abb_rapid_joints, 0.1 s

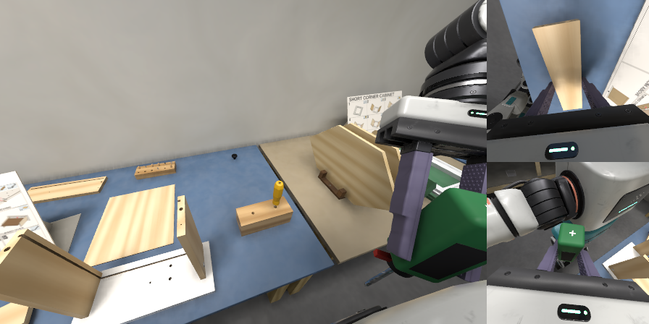R joints 146 83 -117 126 -20 106 101, 159 -240 376, -54 46 -70, 64 77 0, 42. L joints 82 82 -114 57 -47 72 -115, 363 590 28, 10 -40 -91, 97 24 0, 68. Torso joints 386. Base. Camera 152 -26 566, 73 -23 -64, -30 -95 0
T_ROB_R: MoveAbsJ [145.7,82.9,-116.5,126.2,-19.5,106.2,100.8], vmax, fine, tool0;
T_ROB_R: g_MoveTo 41.7;
T_ROB_L: MoveAbsJ [82.4,82.0,-114.4,57.0,-47.1,71.6,-115.0], vmax, fine, tool0;
T_ROB_L: g_MoveTo 68.1;
Set_torso [386.2];
Set_base [0.0,0.0,0.0];

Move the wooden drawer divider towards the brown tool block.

T_ROB_R: MoveAbsJ [145.7,82.9,-116.5,126.1,-19.4,106.3,100.8], vmax, fine, tool0;
T_ROB_R: g_MoveTo 31.7;
T_ROB_L: MoveAbsJ [86.1,85.5,-112.3,60.8,-51.8,74.8,-111.7], vmax, fine, tool0;
T_ROB_L: g_MoveTo 58.1;
